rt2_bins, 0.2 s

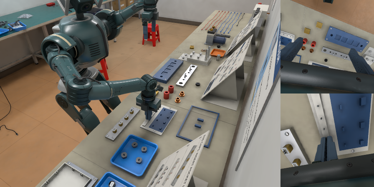R 469 -171 27, -1 1 -100, 99 -13 -1, 3. L 344 172 322, 0 0 -100, 0 100 0, 110. Base. Camera 740 -846 725, -33 73 -60, 92 40 -3

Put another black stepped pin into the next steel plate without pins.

0 128 128 133 128 128 128 255 128 128 128 128 128 128 0 128 128 128
